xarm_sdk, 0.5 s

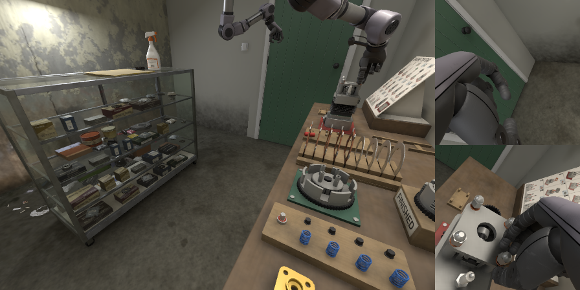R 393 -411 1033, 0 -2 -100, 86 52 -1, 25, tips 15 27 125, 22 67 125, 5 67 125, -11 40 66, -27 38 60. L 430 315 1196, 0 0 -100, -100 0 0, 13, tips 15 -27 109, 23 -66 110, 5 -43 74, -11 -40 66, -27 -37 59. Base. Camera -475 -995 1143, 30 84 -46, 94 -33 1
right.set_servo_cartesian([392.9, -410.8, 1032.9, -179.4, 0.7, 121.2])
right.set_gripper_position(220)
right.move_thumb(15.0, 26.8, 124.6)
right.move_index(22.2, 66.5, 125.3)
right.move_middle(5.0, 66.8, 125.1)
right.move_ring(-11.3, 40.4, 65.8)
right.move_little(-27.1, 37.8, 59.7)
left.set_servo_cartesian([430.2, 315.0, 1196.1, 179.8, -0.1, -89.8])
left.set_gripper_position(115)
left.move_thumb(15.3, -26.8, 108.6)
left.move_index(22.7, -66.4, 109.7)
left.move_middle(5.0, -43.1, 73.8)
left.move_ring(-11.3, -40.0, 65.7)
left.move_little(-27.0, -37.5, 59.3)
base.move(0.0, 0.0, 0.0)

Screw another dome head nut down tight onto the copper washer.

right.set_servo_cartesian([393.0, -410.5, 1035.2, -180.0, 0.0, 151.7])
right.set_gripper_position(218)
right.move_thumb(15.2, 26.5, 124.6)
right.move_index(22.1, 66.5, 125.3)
right.move_middle(5.0, 66.9, 125.4)
right.move_ring(-11.5, 40.3, 65.3)
right.move_little(-27.2, 37.7, 59.4)
left.set_servo_cartesian([430.5, 315.3, 1196.4, 179.9, -0.1, -89.8])
left.set_gripper_position(117)
left.move_thumb(15.5, -27.2, 108.1)
left.move_index(22.9, -66.4, 109.7)
left.move_middle(5.0, -43.3, 73.6)
left.move_ring(-11.5, -40.1, 65.4)
left.move_little(-27.1, -37.8, 58.9)
